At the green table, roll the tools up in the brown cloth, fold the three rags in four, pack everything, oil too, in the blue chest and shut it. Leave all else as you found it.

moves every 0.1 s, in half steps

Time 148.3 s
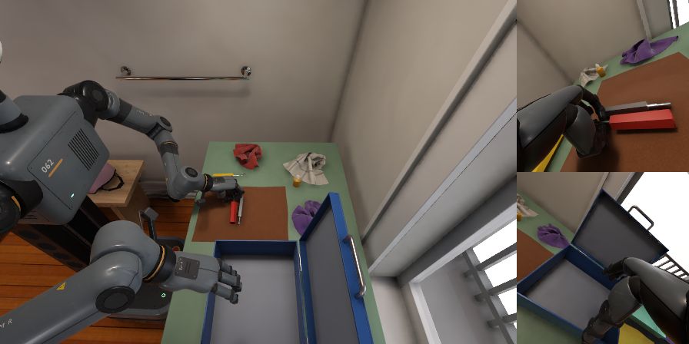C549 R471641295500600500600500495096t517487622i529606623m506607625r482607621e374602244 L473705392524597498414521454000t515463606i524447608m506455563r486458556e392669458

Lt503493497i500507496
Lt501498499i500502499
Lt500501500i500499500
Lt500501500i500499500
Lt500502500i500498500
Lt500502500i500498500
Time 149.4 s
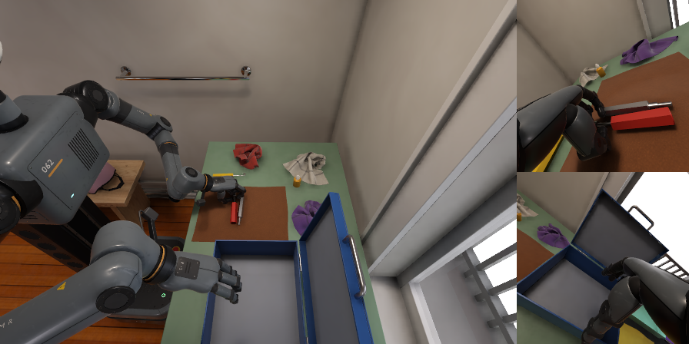C549 R471641295500600500600500495096t517487622i529606623m506607625r482607621e374602244 L473705392524597498414521454006t517470607i525438608m506457571r487460564e392669458

Lm500499504
L500498500
L500498500502500499500
Lr500500501
hold
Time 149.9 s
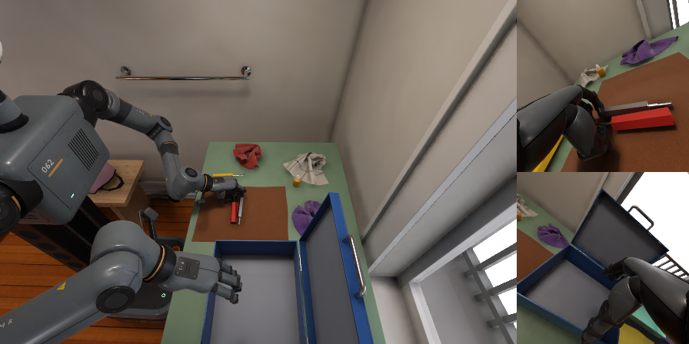C549 R471641295500600500600500495096t517487622i529606623m506607625r482607621e374602244 L473704392525597499414522454007t517471608i525438608m506456575r487460567e392669458

L500498500
hold
hold
L498498501
L498490501
L498480501
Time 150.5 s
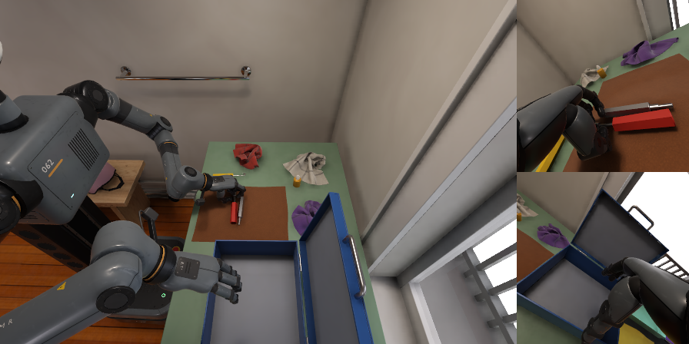C549 R471641295500600500600500495096t517487622i529606623m506607625r482607621e374602244 L473703392525597499414521454007t517471608i525438608m506456575r487460567e392668458

L500474503498502501500
L500474503
L500476503
L500476503
L501484502
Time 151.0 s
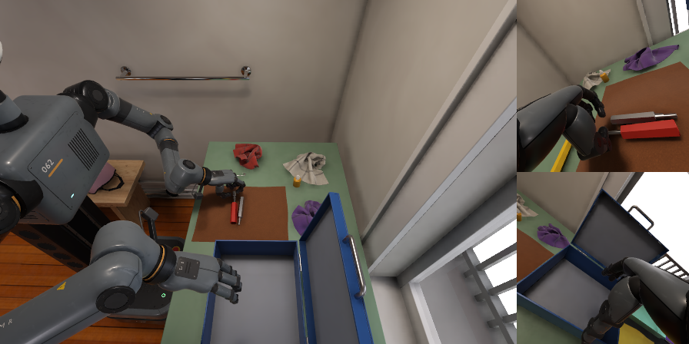C549 R471641295500600500600500495096t517487622i529606623m506607625r482607621e374602244 L473696392524597498413521455007t517471608i525438608m506456575r487460567e393668459

L500494500
hold
hold
L498500501500502500500t500503500i500496501
L500498503501504502500t500508501i501491501
L499496506501506502500i501492500
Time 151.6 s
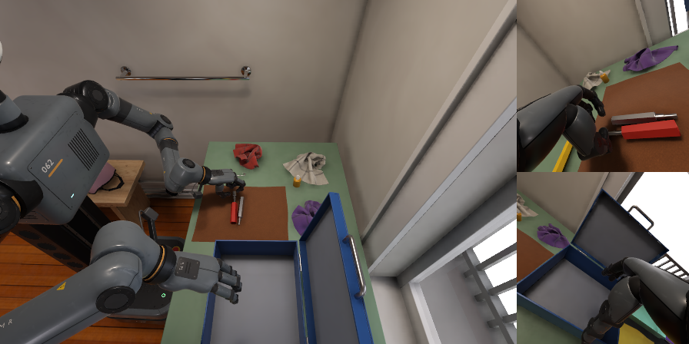C549 R471641295500600500600500495096t517487622i529606623m506607625r482607621e374602244 L473696393524597498413521456013t517474608i526433609m506456575r487460567e393667459

L498494507501510502500t500505500
L496494511501514504500
L496490514502518506500e497480531
L494490515502520506500e497476537
L494488515502524506500
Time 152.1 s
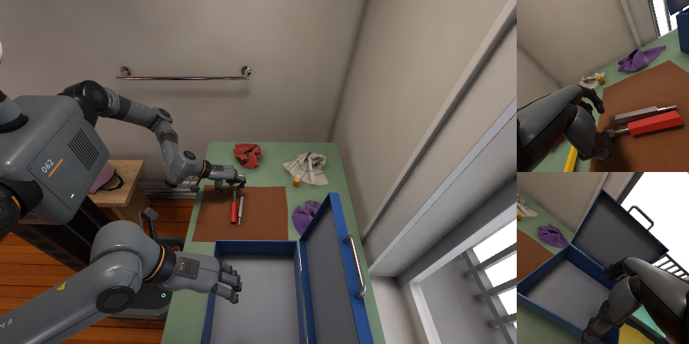C549 R471641295500600500600500495096t517487622i529606623m506607625r482607621e374602244 L472694395520598497407518469020t517479608i526429609m506456575r487460567e392663466

L494490518505526506500
L493490519505528506500
L493490519505530506500
L493490519505530506500
L493492519505528506500
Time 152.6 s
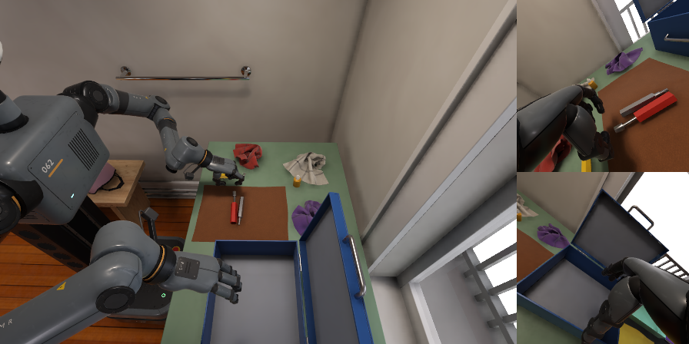C549 R471641295500600500600500495096t517487622i529606623m506607625r482607621e374602244 L470691400514599497401514495020t517479608i526429609m506456575r487460567e389655477

L493494519505528506500
L494494518504530505500
L494494518504530505500
L494496518503530503500e490452532
L494498518503530503500
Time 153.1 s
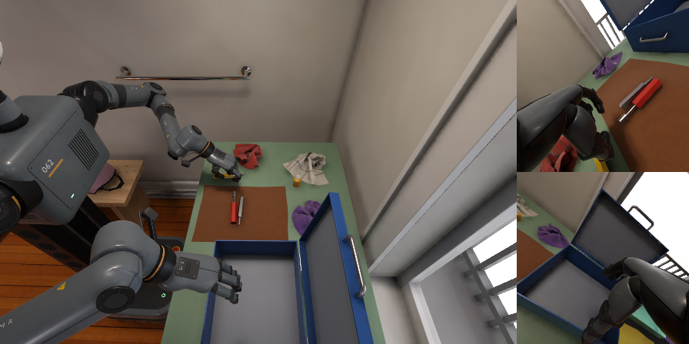C549 R471641295500600500600500495096t517487622i529606623m506607625r482607621e374602244 L468690405509600498403509523020t517479608i526429609m506456575r487460567e386644486

L494498518501530504500
L493498516501530504500
L493500516503530503500
L494502518503530503500
L494504518501530504500
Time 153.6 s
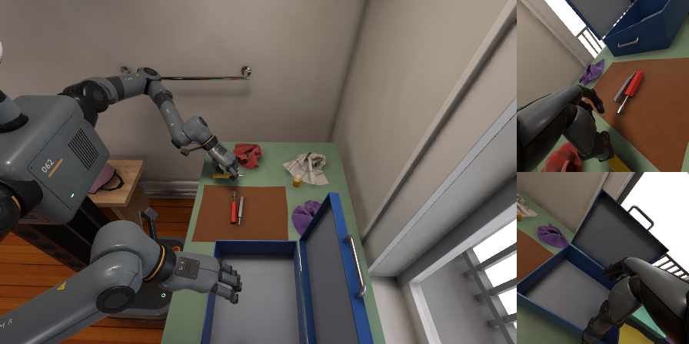C549 R471641295500600500600500495096t517487622i529606623m506607625r482607621e374602244 L466690410505600498413506549020t517479608i526429609m506456575r487460567e384632491

L494504515500528503500
L494504515501528502500
L494506518503530503500
L496508517503530503500
L494508515503530503500
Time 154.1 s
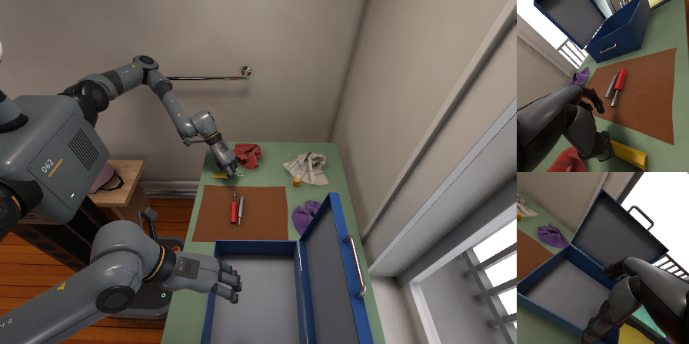C549 R471641295500600500600500495096t517487622i529606623m506607625r482607621e374602244 L464691414503600498430503571020t517479608i526429609m506456575r487460567e384622494

L494510515501530502500
L496510517501530502500
L494512515501530502500
L494512515503530503500
L493514514503528503500
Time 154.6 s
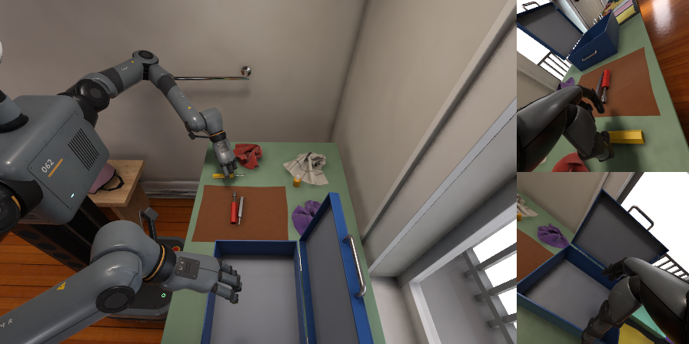C549 R471641295500600500600500495096t517487622i529606623m506607625r482607621e374602244 L463695418501600499452501588020t517479608i526429609m506456575r487460567e387618494

L495512512501526502500
L496512511500524500500
L496510508500520500500
L497508505501516502500
L498506504501512502500
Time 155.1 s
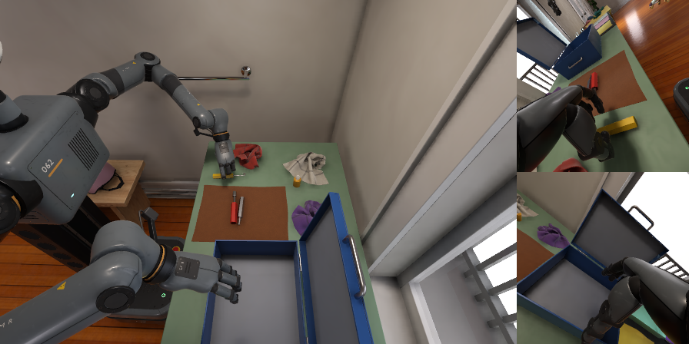C549 R471641295500600500600500495096t517487622i529606623m506607625r482607621e374602244 L462697421500600500471501596020t517479608i526429609m506456575r487460567e388619493

L499506506500508500500
L498504504500506500500
hold
hold
hold
L500502500
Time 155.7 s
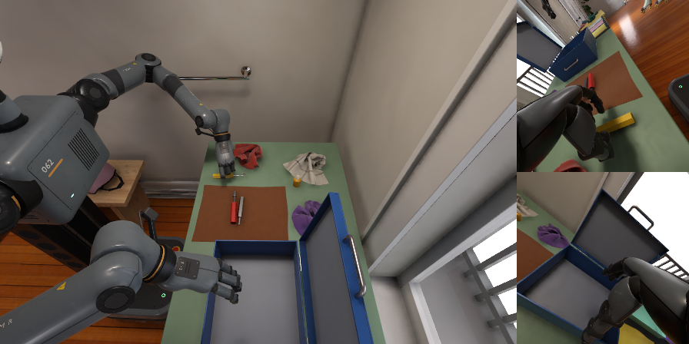C549 R471641295500600500600500495096t517487622i529606623m506607625r482607621e374602244 L461698422500600500476500597020t517479608i526429609m506456575r487460567e389620492

L500506500
L500510500
L500510500
L500510500
L499510498
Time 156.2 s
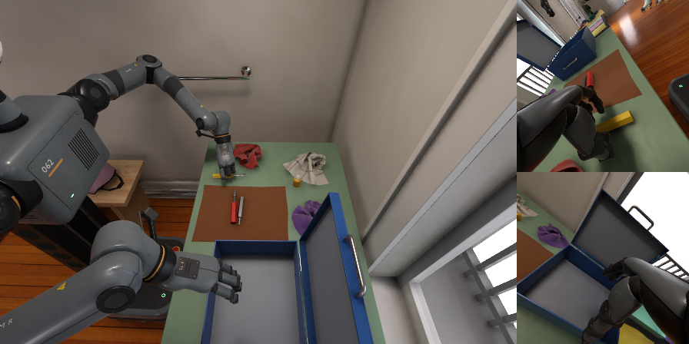C549 R471641295500600500600500495096t517487622i529606623m506607625r482607621e374602244 L462701421500600500475500597020t517479608i526429609m506456575r487460567e389621492

L499510498
L500510500
L500510500
L500510500
L500510500
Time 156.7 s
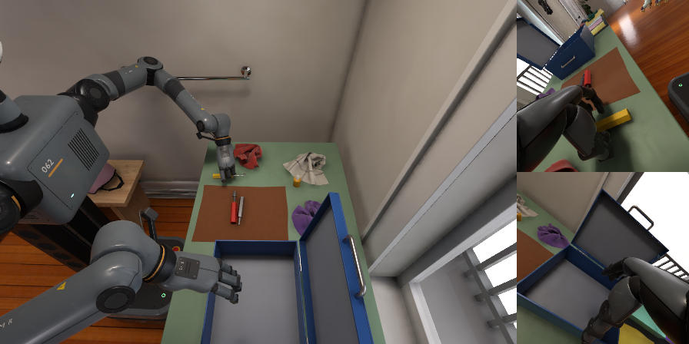C549 R471641295500600500600500495096t517487622i529606623m506607625r482607621e374602244 L461704421500600500475500597020t517479608i526429609m506456575r487460567e390623492

L500508500
L500508500
L500510500
L500510500
L500510500
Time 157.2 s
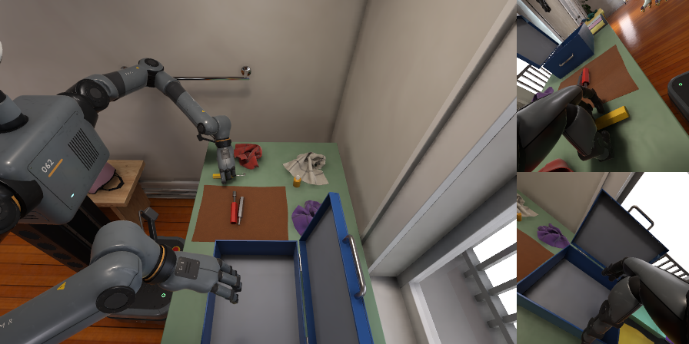C549 R471641295500600500600500495096t517487622i529606623m506607625r482607621e374602244 L461706421500600500475500597020t517479608i526429609m506456575r487460567e390624491

L500508500
L499510498e504498499
L500512500
L498498501
Lm500500502
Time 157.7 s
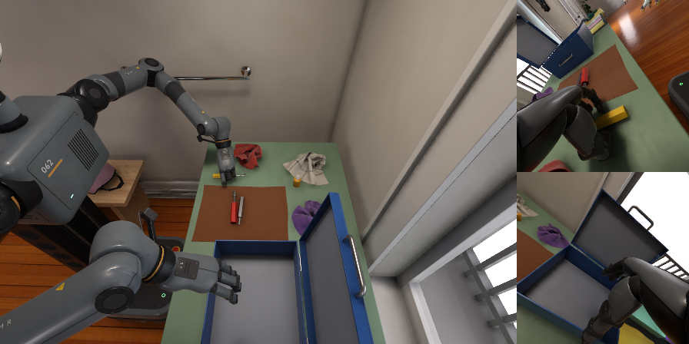C549 R471641295500600500600500495096t517487622i529606623m506607625r482607621e374602244 L461707421500600500476500597020t517479608i526429609m506456574r487460567e390624491

hold
hold
hold
hold
Lt501496500i500504500
Lt500495500
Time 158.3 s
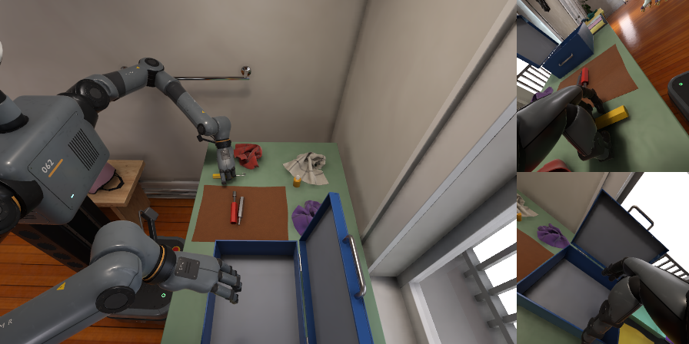C549 R471641295500600500600500495096t517487622i529606623m506607625r482607621e374602244 L461707421500600500475500597019t517478608i526430609m506456575r487460567e390624491

Li499505500
Li500505500
Lt500498500i499505500
Lt500498500i499505500
Lt500497500i500499500
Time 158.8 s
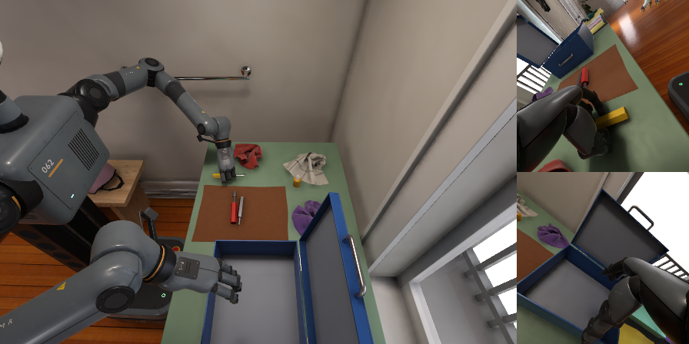C549 R471641295500600500600500495096t517487622i529606623m506607625r482607621e374602244 L461707421500600500475500597010t517473608i525437609m506456575r487460567e390624491

Lt500501500i500501500
L500502500t501499499i500503499m500500499r500500499
Lt501496497i500507497m500500497r500500497
L500504500t501493497i500507496
Li500506497m500500497r500500497
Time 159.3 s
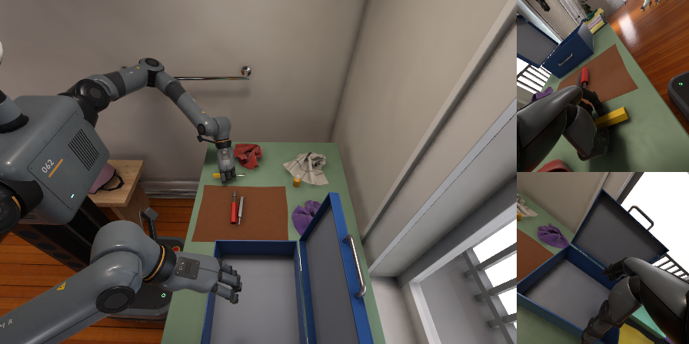C549 R471641295500600500600500495096t517487622i529606623m506607625r482607621e374602244 L461707421500600500475500597008t517472607i525439608m506456572r487460564e390624491

Lt501493498i500507498m500500497r500500497
Lm500500497r500500497
L500502500m500500497r500500497
Lm500500497r500500497
hold
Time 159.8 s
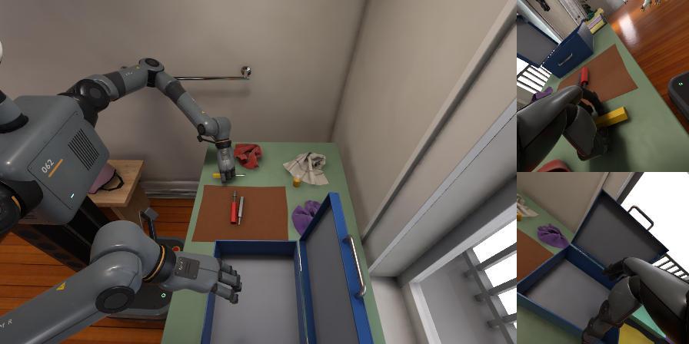C549 R471641295500600500600500495096t517487622i529606623m506607625r482607621e375602244 L461707421500600500475500597007t517471607i525439608m506456568r487460560e390624491

Lm500500497r500499498
hold
hold
Lm500499498r500499499
hold
hold
Lr500499499
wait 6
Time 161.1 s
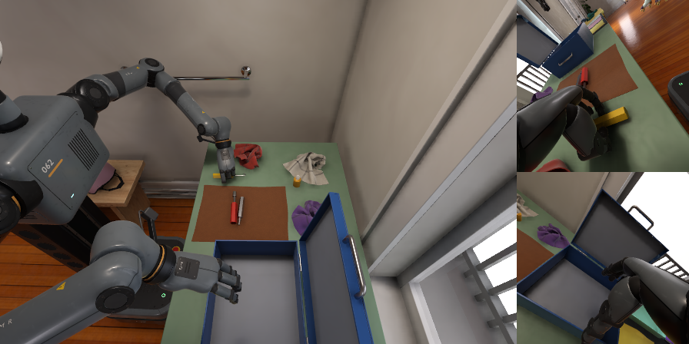C549 R471641295500600500600500495096t517487622i529606623m506607625r482607621e374602244 L461707421500600500475500597007t517471607i525439609m506455563r486457556e390624491

L500496500
L500492500
L500488500
L500484500
L500482500
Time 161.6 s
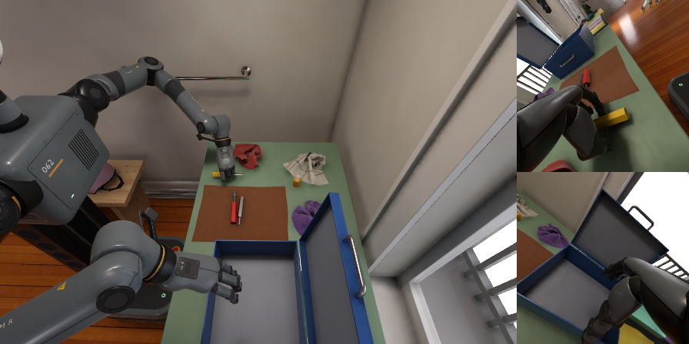C549 R471641295500600500600500495096t517487622i529606623m506607625r482607621e374602244 L461704421500600500475500597007t517471607i525439609m506455563r486457556e390623492

L500482500
L500482500
L500482500
L500486500
L500490500
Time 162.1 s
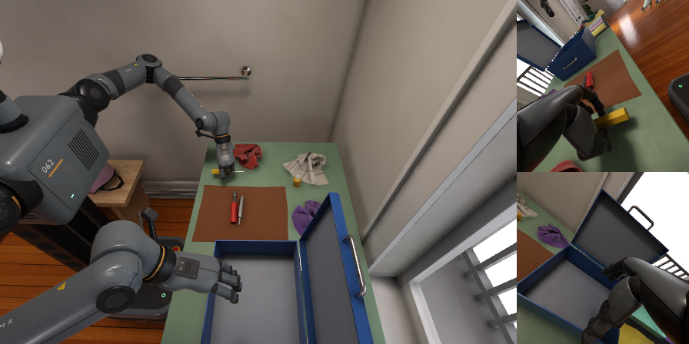C549 R471641295500600500600500495096t517487622i529606623m506607625r482607621e374602244 L461700421500600500475500597007t517471607i525439609m506455563r486457556e389621492

L500494500
hold
hold
L502496496
L501492492502498499500
L503488487502494499500
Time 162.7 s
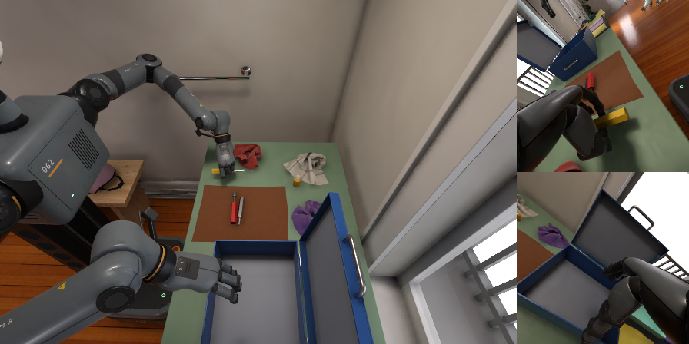C549 R471641295500600500600500495096t517487622i529606623m506607625r482607621e375602244 L462699420500600500475500597007t517471607i525439609m506455563r486457556e390620492

L504484483500490500500
L505476475500486500500
L507472471500482500500
L509470467500478500500
L509474464500476500500
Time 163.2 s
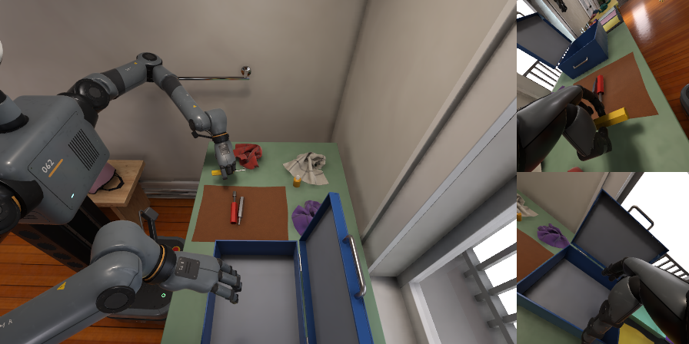C549 R471641295500600500600500495096t517487622i529606623m506607625r482607621e375602244 L463693414500600501461499592007t517471607i525439609m506455563r486457556e391619492

L509484464500474500500
L510492465500472500500t501494498i499508496
L512496467499472498500
L510498468499472498500
L508498470499472498500
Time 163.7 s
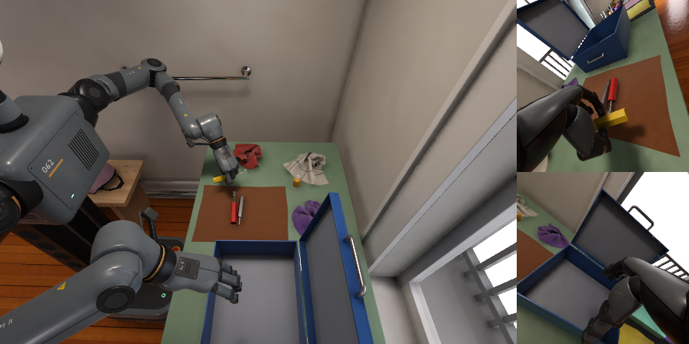C549 R471641295500600500600500495096t517487622i529606623m506607625r482607621e375602244 L466690405500600501440499580007t516471608i525440608m506455563r486457556e393625490

L508496472499472498500
L510498474499472498500
L510498474502472499500
L510498474502472499500
L508498475500474500500
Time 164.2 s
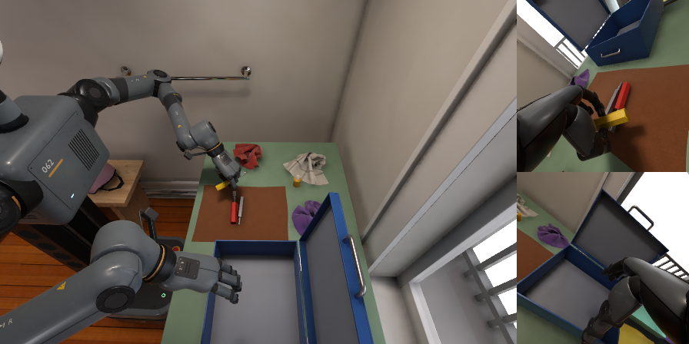C549 R471641295500600500600500495096t517487622i529606623m506607625r482607621e375602244 L469690397500600501421500561007t516471608i525440608m506455563r486457556e397634485

L506500476500474500500
L506500476499472498500
L508500478499472498500e518526475
L506500479500474500500
L508498478502474499500
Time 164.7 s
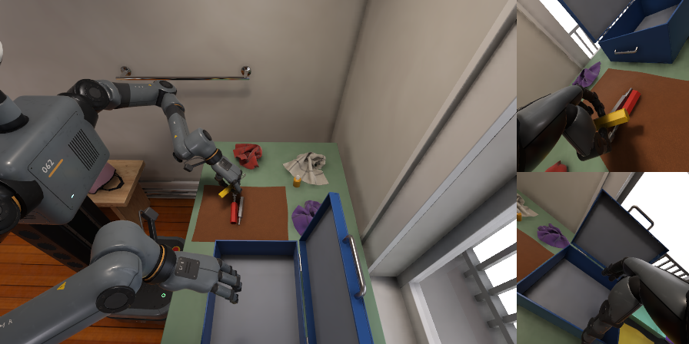C549 R471641295500600500600500495096t517487622i529606623m506607625r482607621e375602244 L471690391500600500408500540007t516472608i525440608m506455563r486457556e401642479

L509500480502472499500
L507500481500472500500
L506500482500472500500t502493497i499506498
L507504484500472500500
L507508484499474498500
